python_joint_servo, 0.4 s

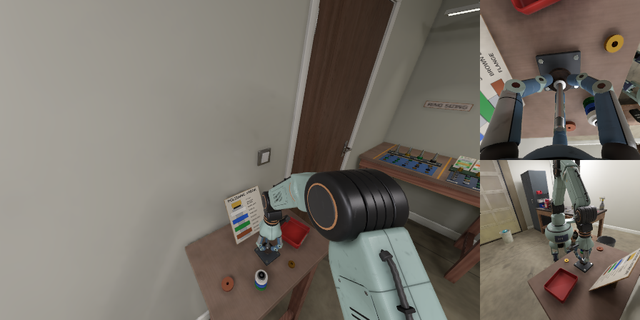R joints -5 32 97 -1 43 -168, 509 50 56, 1 0 -100, -99 10 0, 27, tips 0 -22 146, 18 11 146, -19 11 147. Torso joints 282. Base. Camera 63 204 702, 89 -6 -45, -7 -100 0
arm.servo_j([-0.094, 0.564, 1.687, -0.015, 0.755, -2.933])
arm.gripper.move(0.027)
arm.move_thumb(0.000, -0.022, 0.146)
arm.move_index(0.018, 0.011, 0.146)
arm.move_middle(-0.019, 0.011, 0.147)
torso.move(0.282)
base.move(0.000, 0.000, 0.000)

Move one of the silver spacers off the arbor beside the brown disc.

arm.servo_j([-0.094, 0.565, 1.688, -0.015, 0.753, -2.929])
arm.gripper.move(0.018)
arm.move_thumb(0.000, -0.018, 0.146)
arm.move_index(0.014, 0.009, 0.146)
arm.move_middle(-0.015, 0.009, 0.146)
